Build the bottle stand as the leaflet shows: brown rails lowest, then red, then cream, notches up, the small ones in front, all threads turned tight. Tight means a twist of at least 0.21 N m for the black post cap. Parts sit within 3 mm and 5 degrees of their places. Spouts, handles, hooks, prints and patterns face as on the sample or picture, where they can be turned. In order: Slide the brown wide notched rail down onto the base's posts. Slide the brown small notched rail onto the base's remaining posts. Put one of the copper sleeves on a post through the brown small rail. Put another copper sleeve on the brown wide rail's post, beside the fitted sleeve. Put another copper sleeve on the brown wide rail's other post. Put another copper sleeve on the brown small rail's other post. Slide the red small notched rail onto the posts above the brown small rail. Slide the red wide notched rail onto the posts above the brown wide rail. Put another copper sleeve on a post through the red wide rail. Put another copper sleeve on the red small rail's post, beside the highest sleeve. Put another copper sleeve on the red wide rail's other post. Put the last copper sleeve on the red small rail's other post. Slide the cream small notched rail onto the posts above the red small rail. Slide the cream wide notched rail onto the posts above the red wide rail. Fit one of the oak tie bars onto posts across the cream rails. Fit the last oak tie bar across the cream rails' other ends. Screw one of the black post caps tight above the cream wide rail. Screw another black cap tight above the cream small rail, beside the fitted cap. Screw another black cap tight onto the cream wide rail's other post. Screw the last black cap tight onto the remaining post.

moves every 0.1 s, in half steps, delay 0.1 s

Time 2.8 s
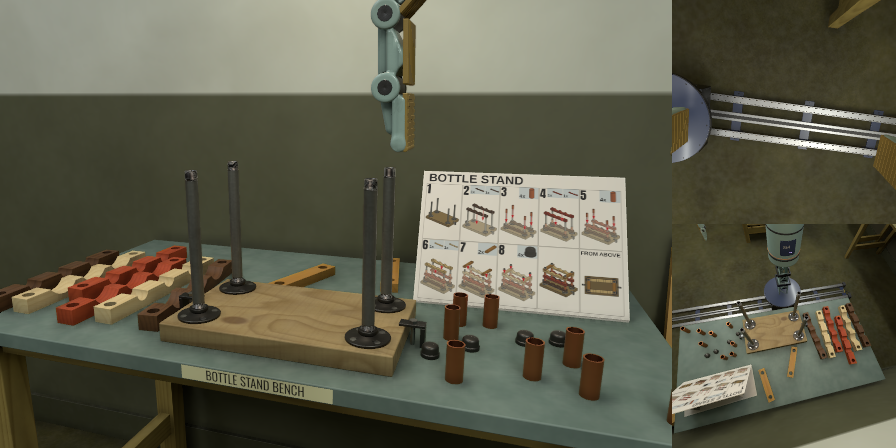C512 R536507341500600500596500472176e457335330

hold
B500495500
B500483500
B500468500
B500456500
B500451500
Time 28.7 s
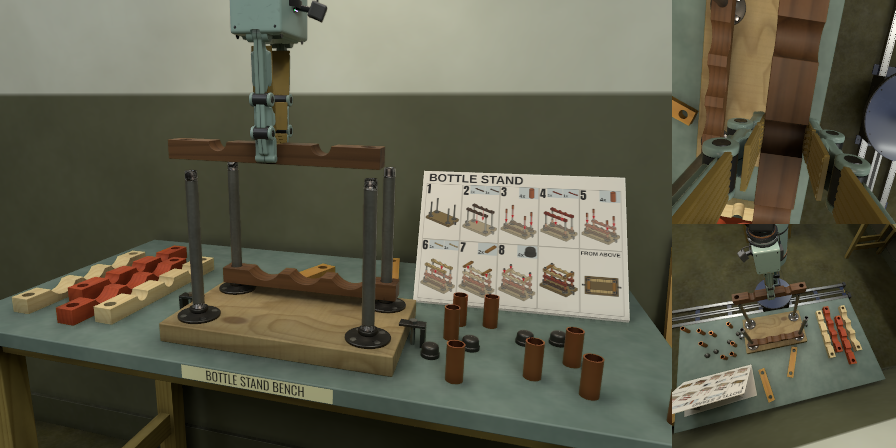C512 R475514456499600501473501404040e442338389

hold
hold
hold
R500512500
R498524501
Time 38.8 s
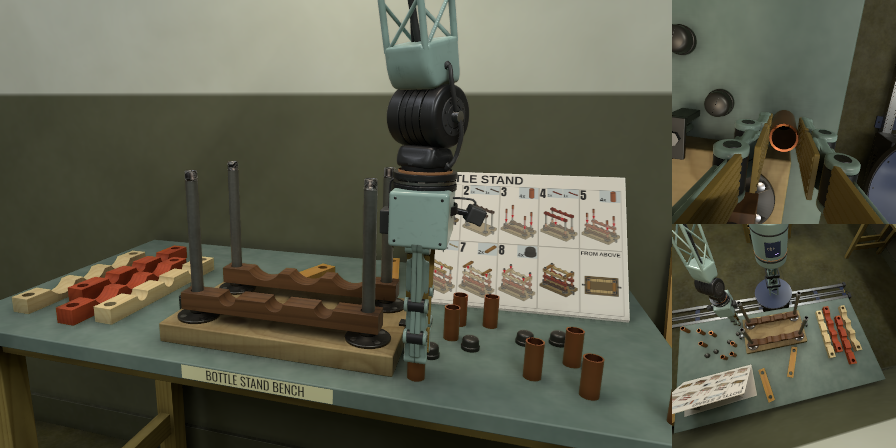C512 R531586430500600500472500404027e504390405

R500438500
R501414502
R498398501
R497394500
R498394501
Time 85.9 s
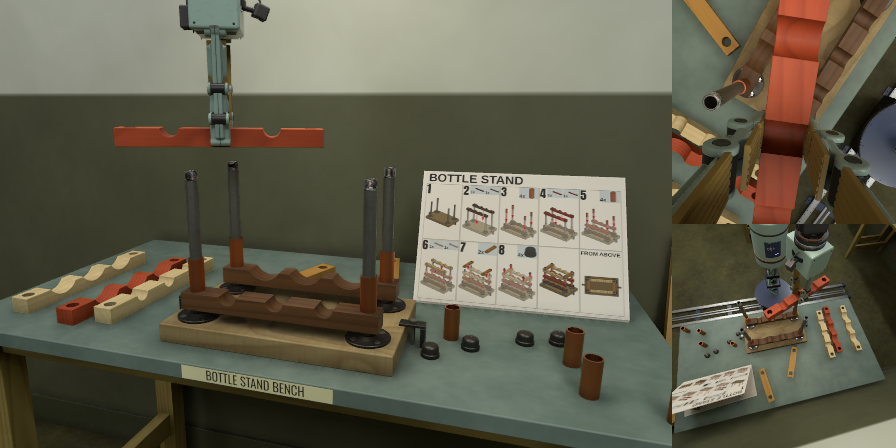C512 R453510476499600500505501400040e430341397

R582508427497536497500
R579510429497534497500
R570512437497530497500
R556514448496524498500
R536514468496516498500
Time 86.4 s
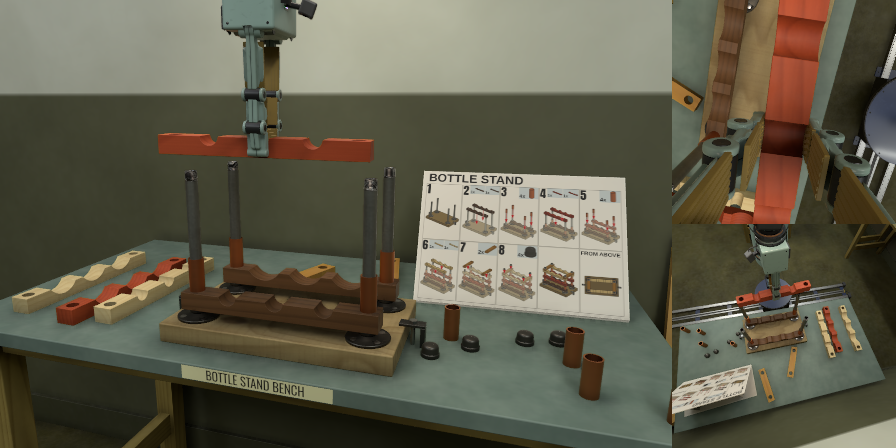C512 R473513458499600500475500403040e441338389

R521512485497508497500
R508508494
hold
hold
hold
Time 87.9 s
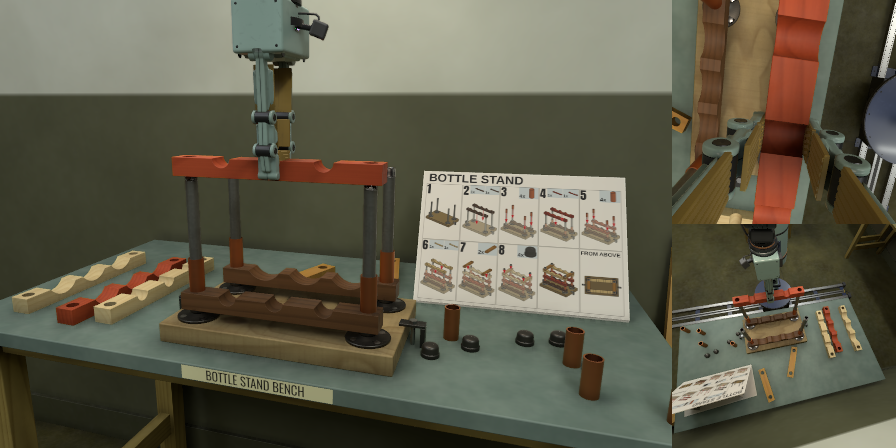C512 R475522456500600499472499404040e444342394

R500570500
R500584500
R500590500
R500586500
R499578498
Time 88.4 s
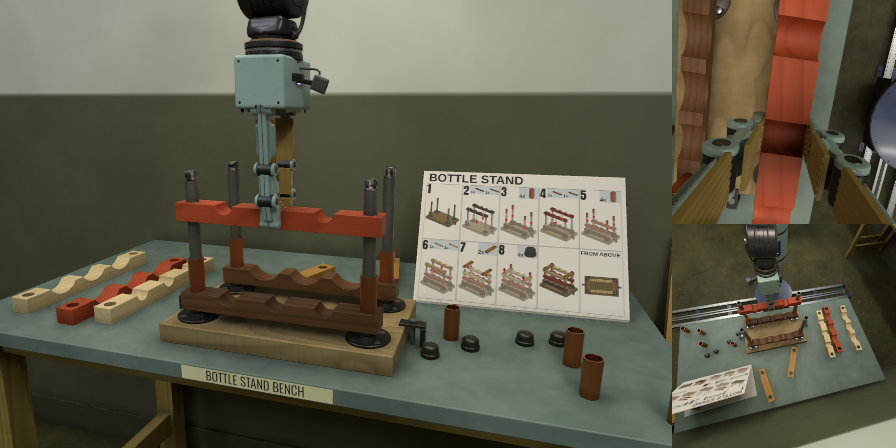C512 R475546456500600499472499404040e452356409

R500564497
R502550499
R500530500
R500518500500500500515
R499508498
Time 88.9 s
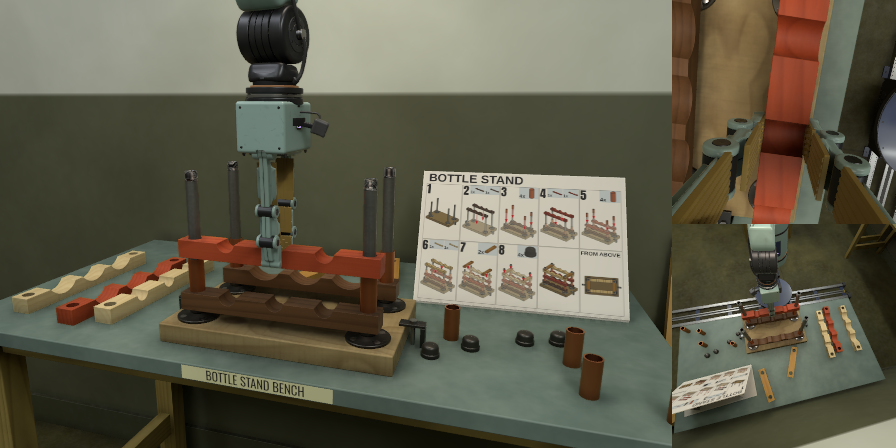C512 R475558456500600499472499404040e455364416

R500502500
hold
hold
hold
R500484500
R498464501
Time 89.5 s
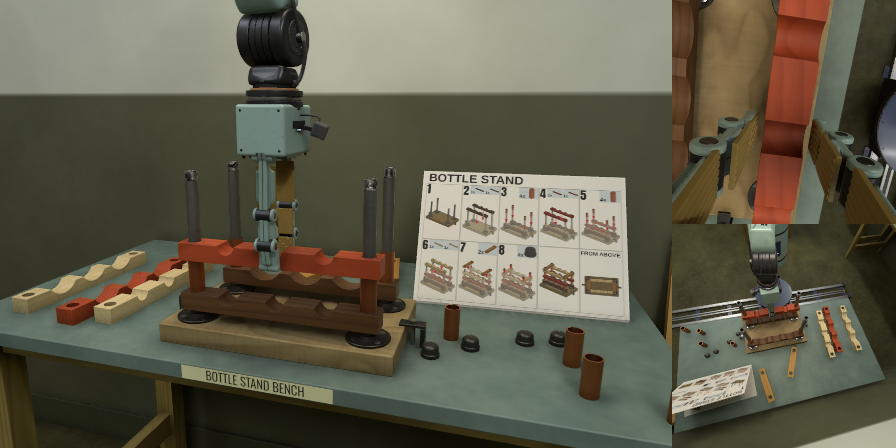C512 R475558456500600499472499404055e456364417

R496434501500498500500
R491412505500496500500
R476400515500488500500
R460402528498480501500
R444416539498472501500
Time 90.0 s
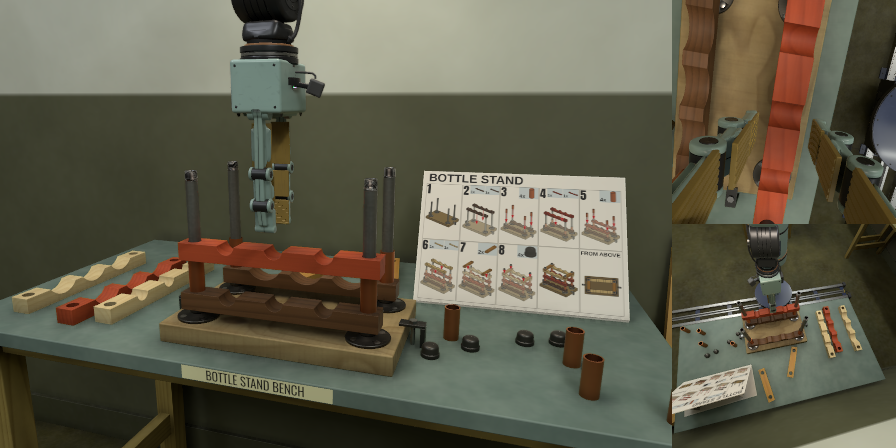C512 R473539458500600500476500403055e448352406

R435428544498466501500
R427440547498462501500
R424452550498460501500
R424462553500460503500
R423472551500462503500
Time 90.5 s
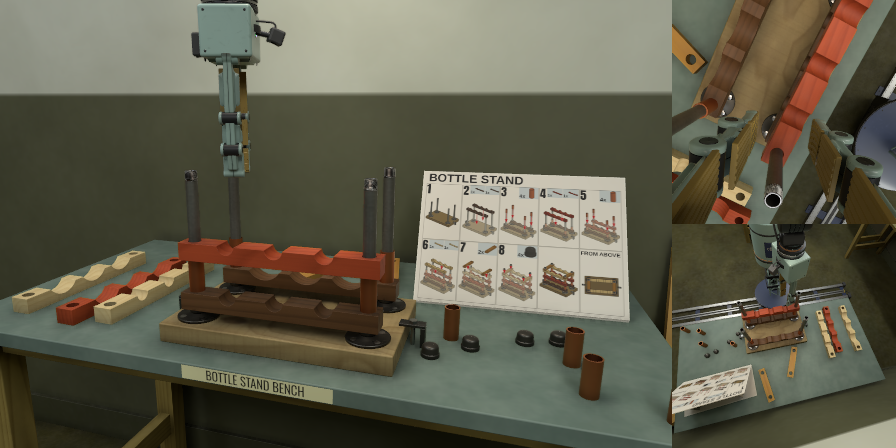C512 R453519471501600499512499401055e429343401

R423486551500462503500
R420500551501460502500
R418518555503460503500
R418534555503462503500
R423554554503466503500
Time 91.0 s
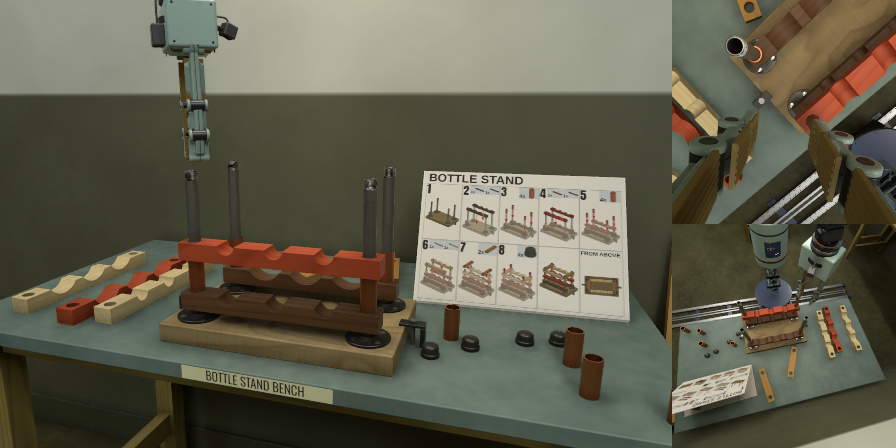C512 R434517483501600499543499410055e420345406

R426568548503468503489
R432578546503472503500
R435584544503474503500
R435584544503472503500
R432582543503470503500
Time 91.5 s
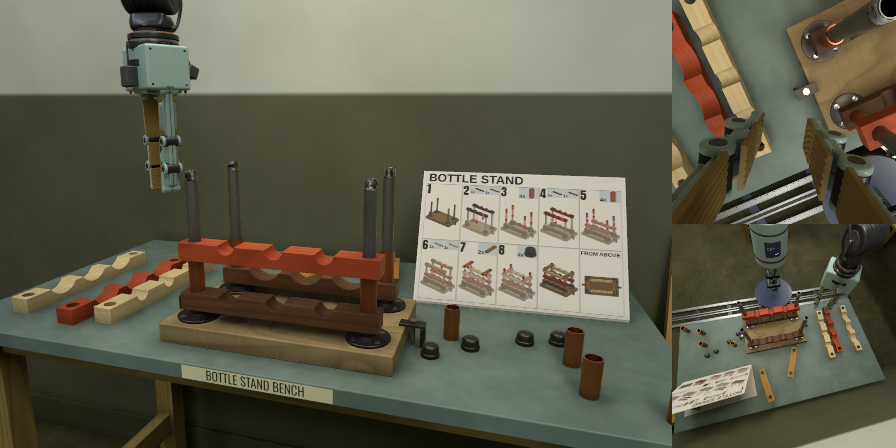C512 R415535496501600498567498426044e409359424

R429578546504470502500
R429574549504468502500
R426572548504466502500
R427572547504464502500
R438582541504470502500
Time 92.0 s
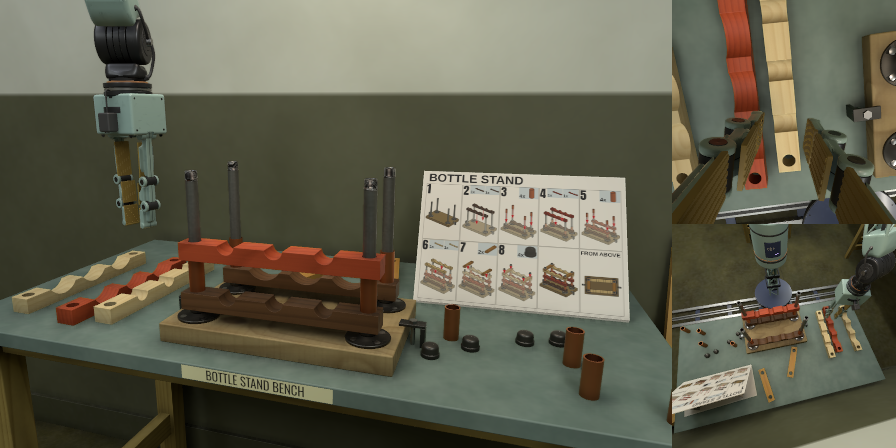C512 R395556509501600498586498450044e398377439

R454594533504478502500
R473594520505486503500
R484582508505492503500
R493560504504496502500
R498542501
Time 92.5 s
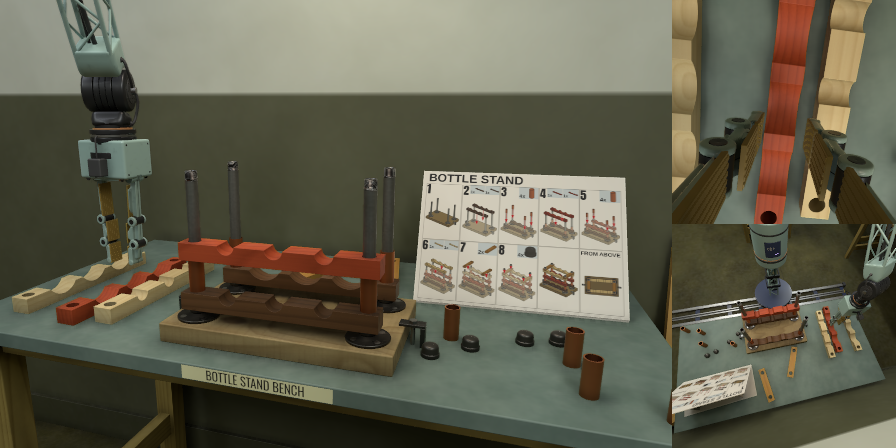C512 R384578516501600499594499467044e390396451

R502520499
hold
hold
hold
R500514500
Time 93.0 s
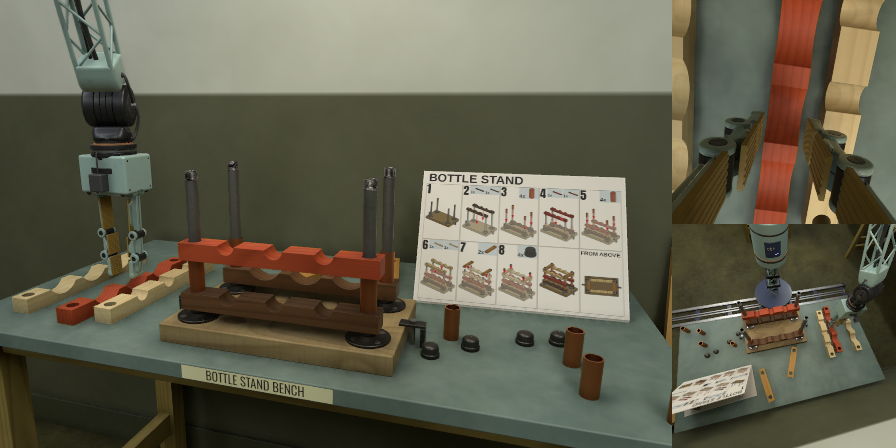C512 R384584516500600500595500467044e390400453

R500528500
R500540500
R500542500
R500534500
R500524500501500502485
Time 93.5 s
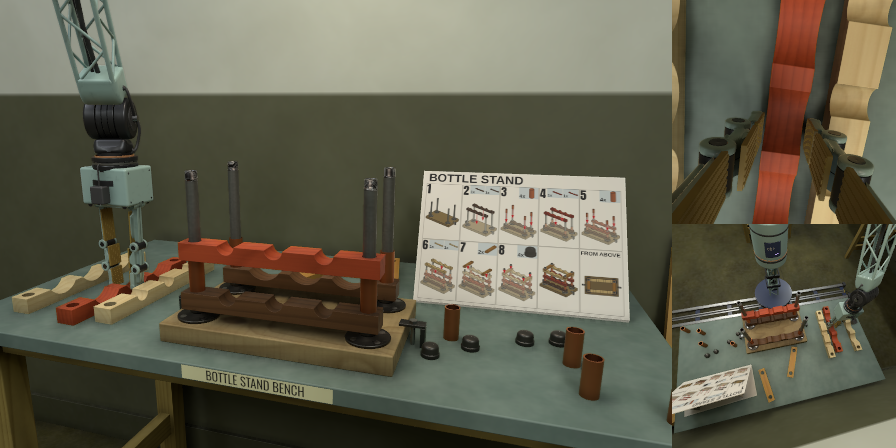C512 R384591516500600499595500467044e389406456

R500510500
hold
R500502500
hold
hold
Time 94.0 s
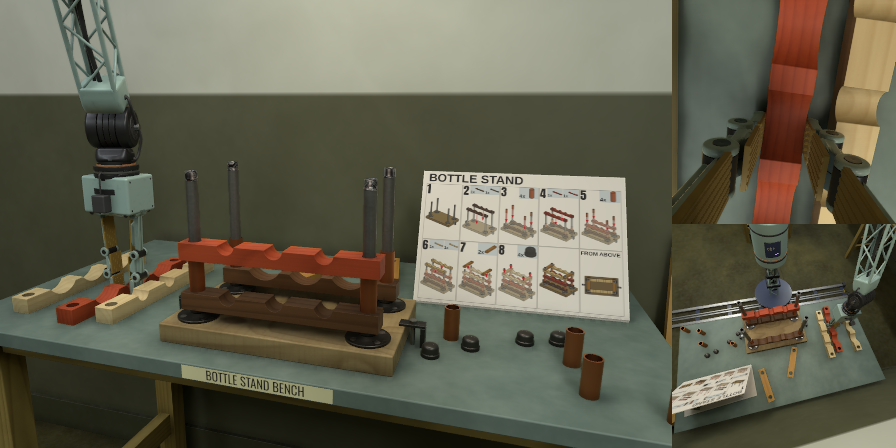C512 R384595516500600500594500467039e390408457

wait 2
R500486500
R500466500
R502434499
R504408499499502498500
R513394497497510500500
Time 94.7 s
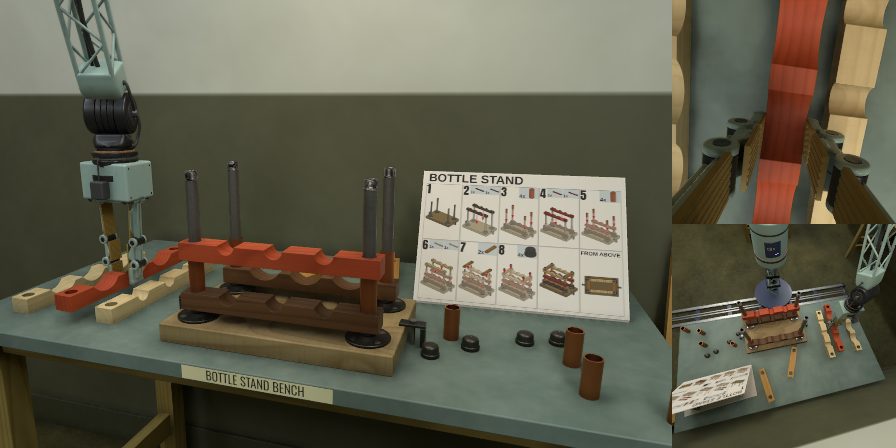C512 R384585516500600501594501467039e390402454

R523390496497518500500
R536396493497524500500
R548402489497532500500
R555408488497536500500
R557408487497538500500
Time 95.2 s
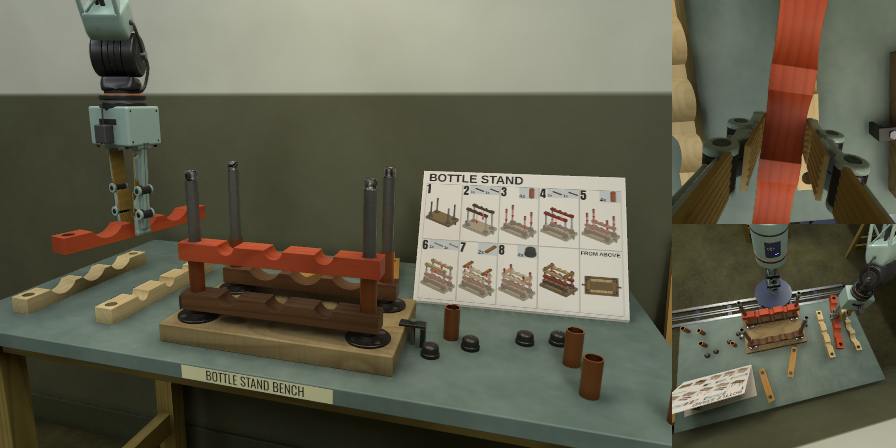C512 R395555514500600501583501444039e398378440

R555404488499536498500
R551402489499534498500
R546398490497532500500
R546396490497530500500
R554400489499530498500
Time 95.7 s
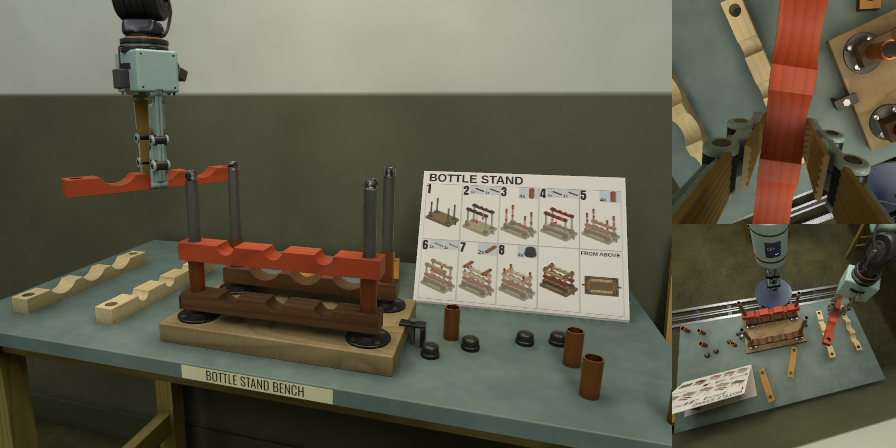C512 R408528511499600501562501421039e406361425

R564410486499534498500
R578430482497536500500
R593448480497536500500
R601468478499538498500
R606482474499538498500
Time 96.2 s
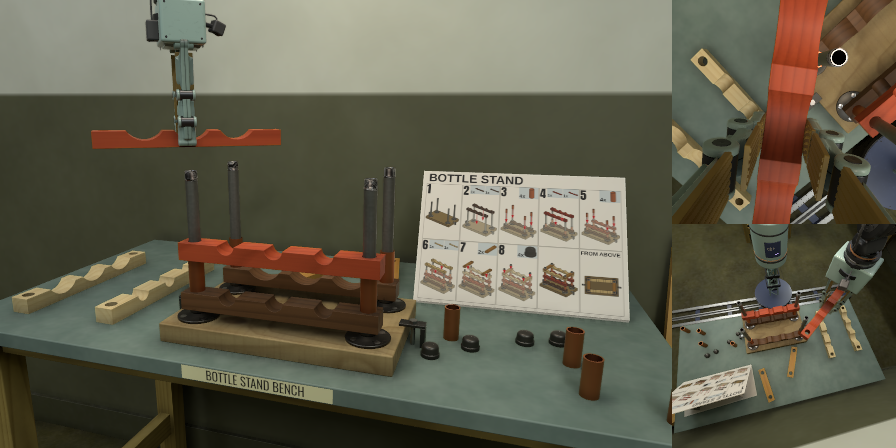C512 R427511506499600500535501406039e415352416

R609494475499536498500
R609502475499536498500
R609506475499536496500
R609510475499534496500
R607512476499534496500
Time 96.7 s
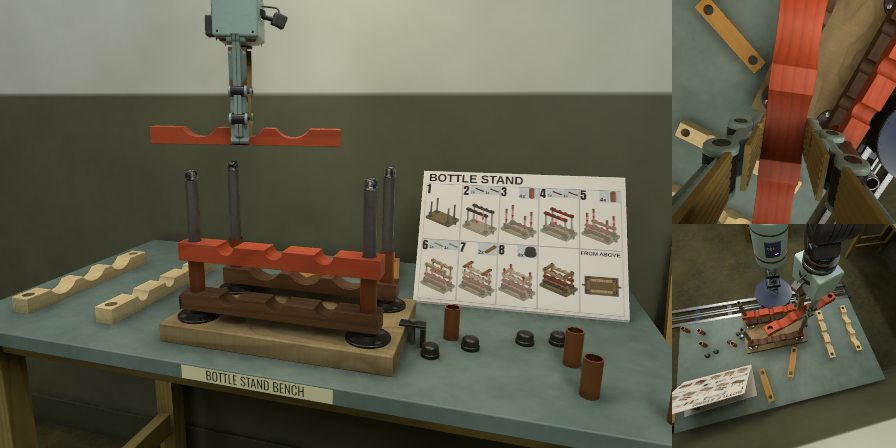C512 R460511498499600500498500400039e434352411

R605514476500532497500
R591512479500528497500
R576512482500524497500
R549510488499516496500
R526508494499508496500
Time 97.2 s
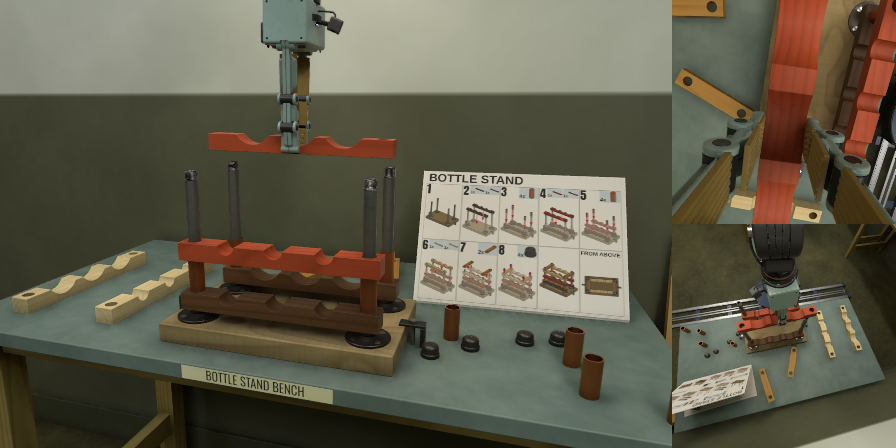C512 R482514493498600500474500403039e446354410

R509504498
hold
R498500501
hold
hold
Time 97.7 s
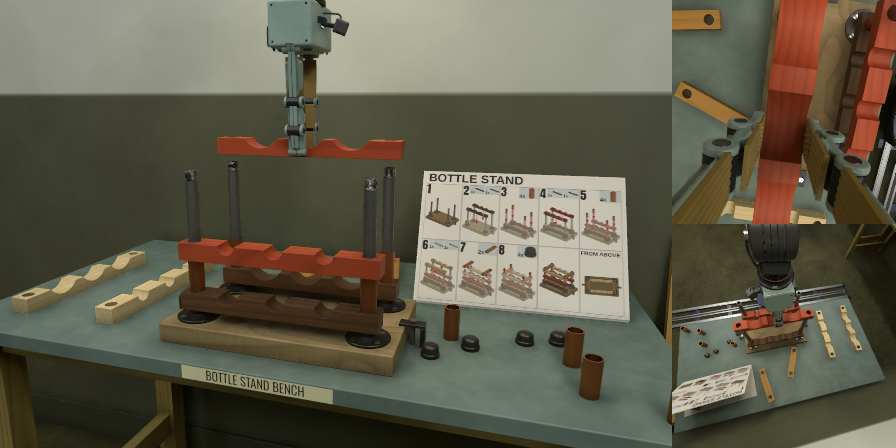C512 R484515493500600500472500404039e447355410

hold
R500512500
R500526500500502500500
R500526500
R500516500
hold
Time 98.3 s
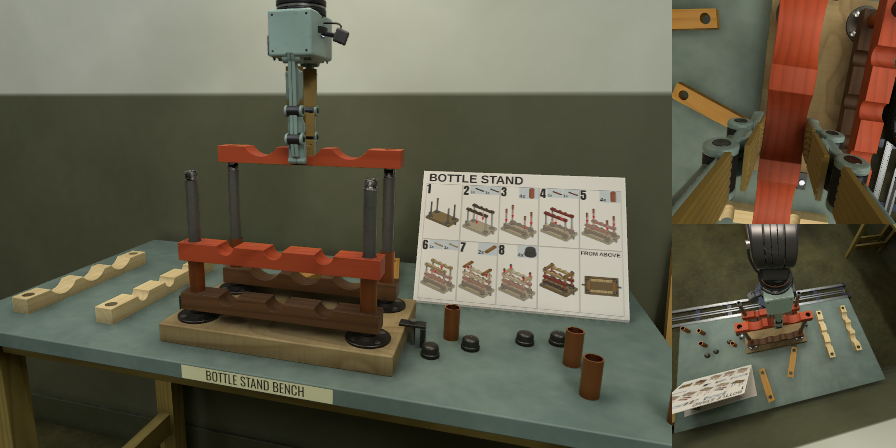C512 R484519493500600499471499404039e448357412

R500502500
hold
hold
R500510500
R500526500
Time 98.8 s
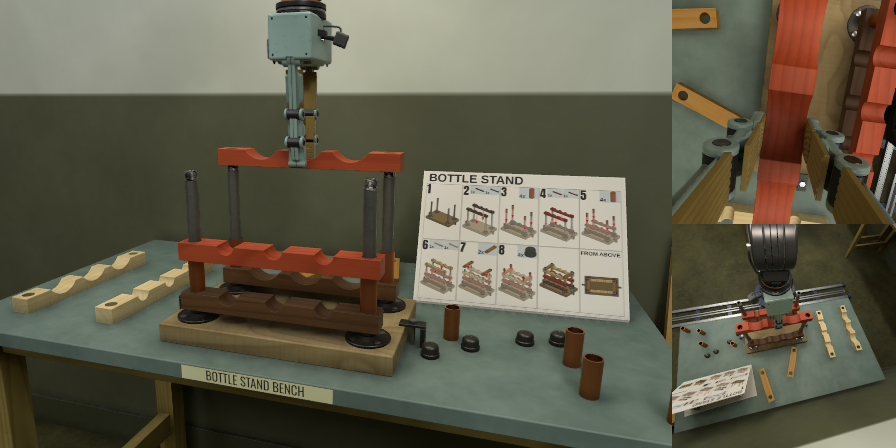C512 R484520493500600500471500404039e448357412

R500552500
R500572500
R500586500
R500588500
R500584500
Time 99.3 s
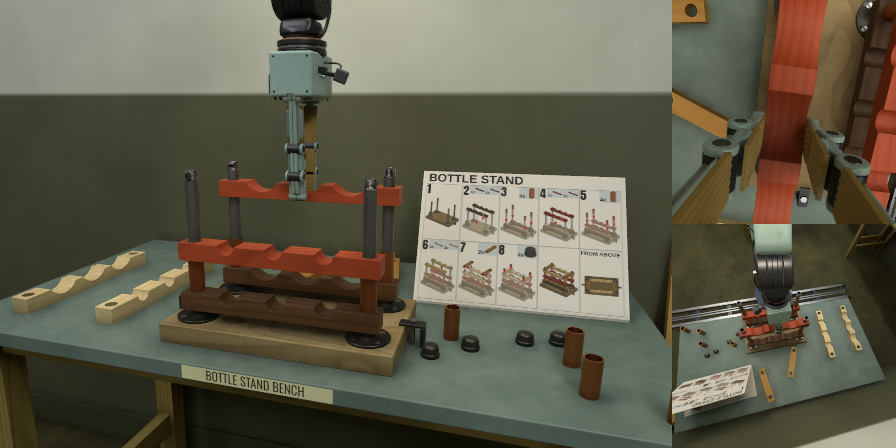C512 R484538493500600499472499404039e451365420

R499578498
R499564498
R500550500
R500532500
R500520500502500499515
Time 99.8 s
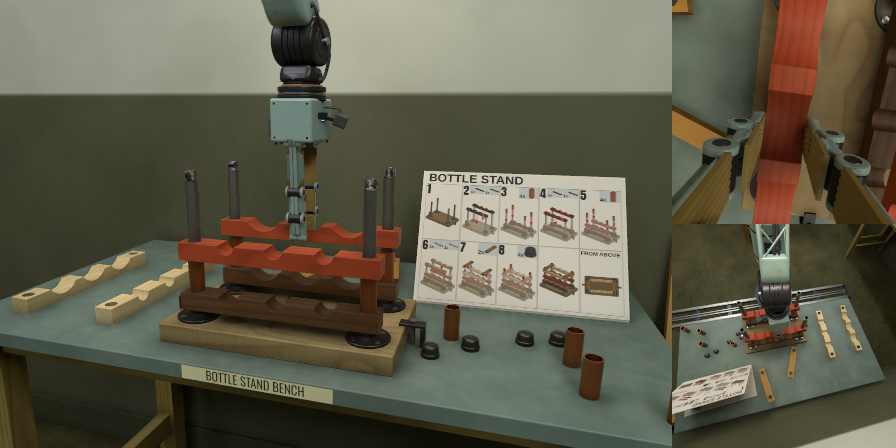C512 R484557493500600500472499404039e455377428

hold
hold
hold
hold
hold
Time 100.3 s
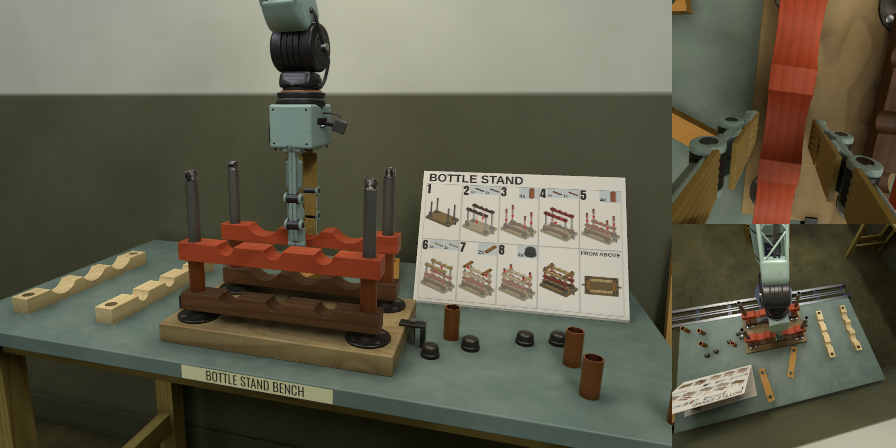C512 R484558493500600500472500404055e455378429

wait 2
R500486500
R500468500
R502438499
R506414498
R516400492
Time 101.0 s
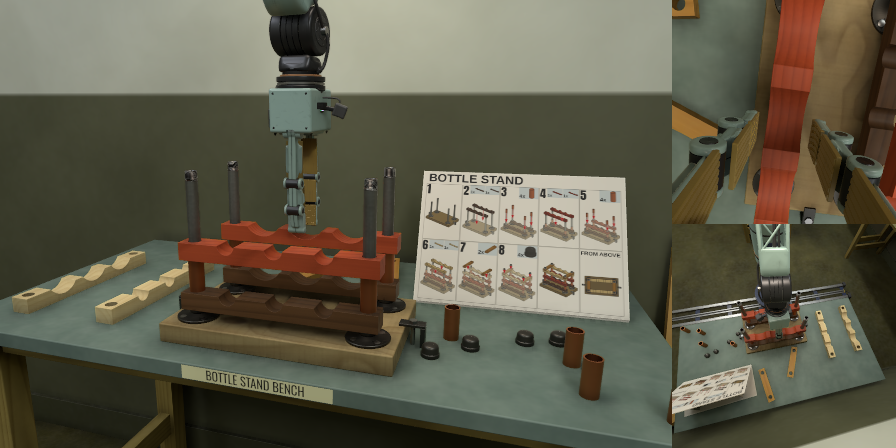C512 R484546492501600501472501404055e453370423

R531398487
R549408480
R562418472
R576434466
R586446463
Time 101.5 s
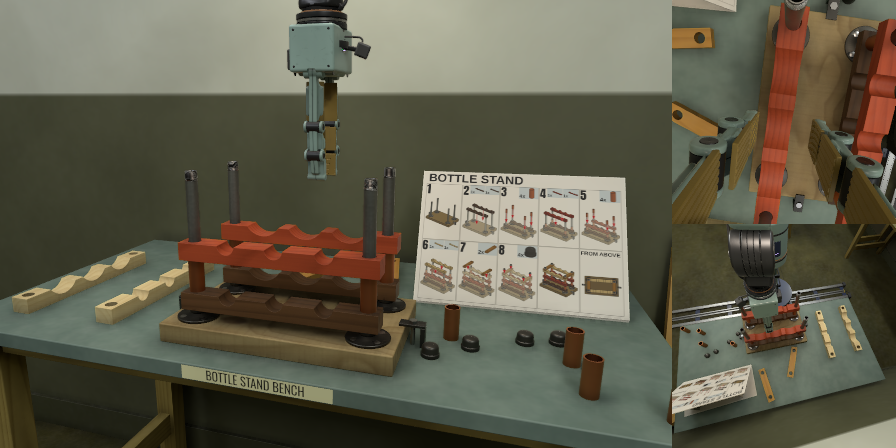C512 R496524487500600501472501404055e454359411

R593458459
R596470456
R596480456
R598488455
R599498454
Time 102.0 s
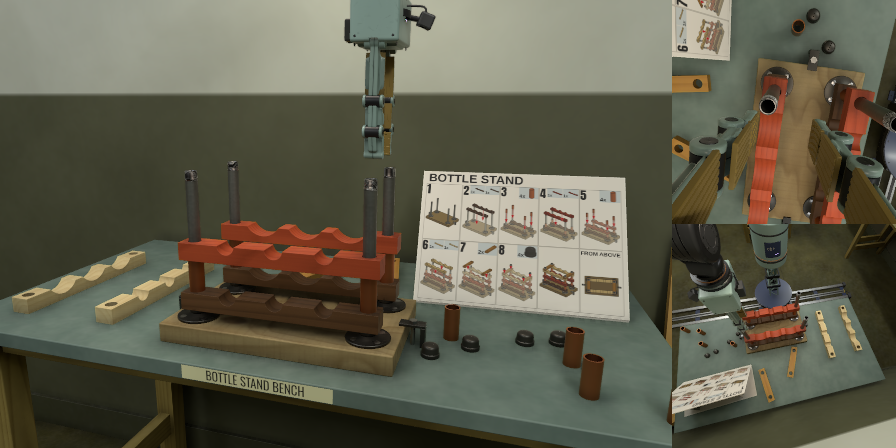C512 R524514475499600501472501404055e469356399

R599506454499500498500
R596520456
R595532458
R589546460
R584556464499500496489
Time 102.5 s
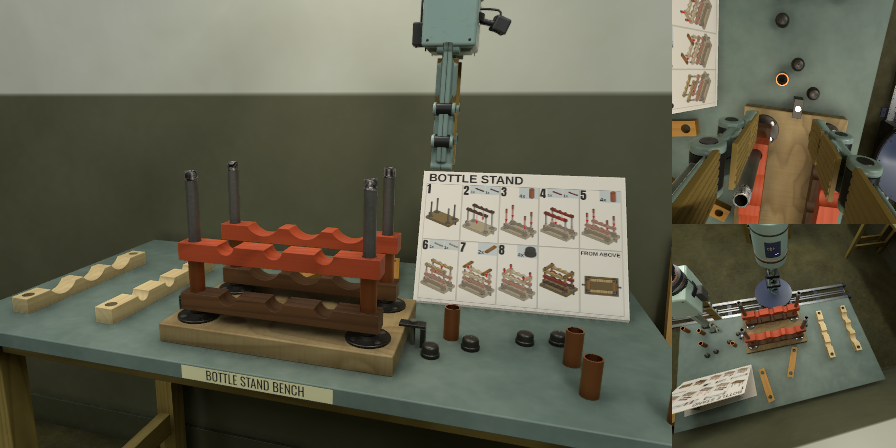C512 R550520463498600500472500404055e486364395

R577568465
R574576467
R571578467
R571578470
R570580468
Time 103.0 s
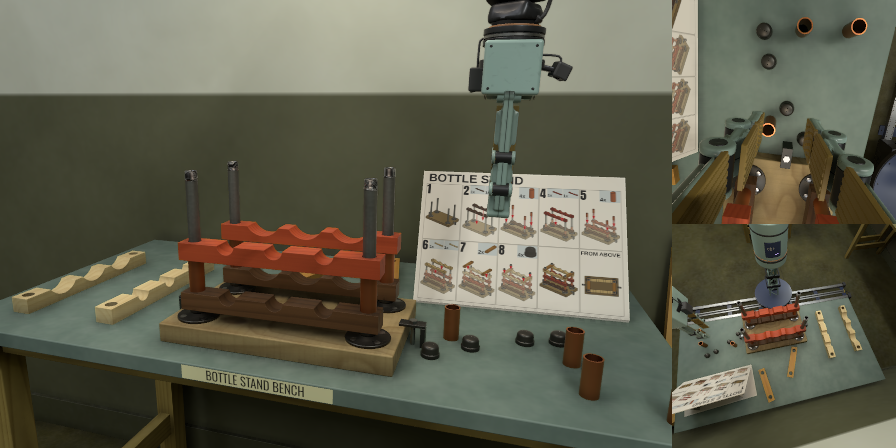C512 R568538454498600500472499404044e499376395

R570580468
R570580468
R568580472
R565582472
R559584474
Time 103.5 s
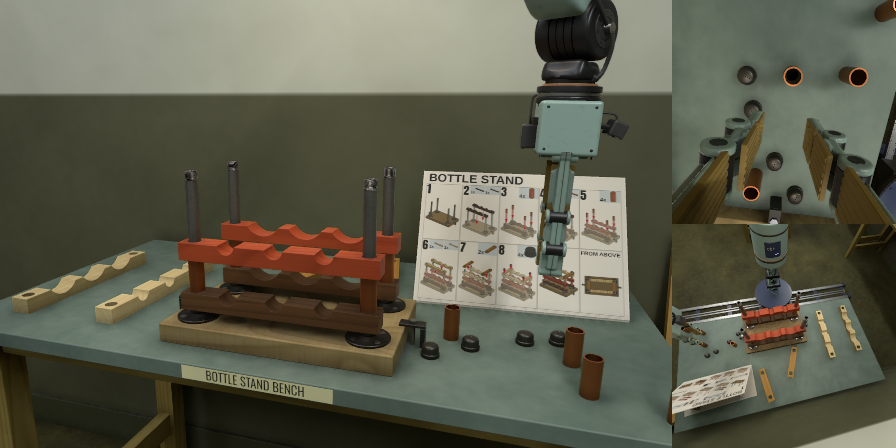C512 R587559446498600500472499404044e516394394

R547576479
R533566486
R515548493
R506530498
R501514502500500497500
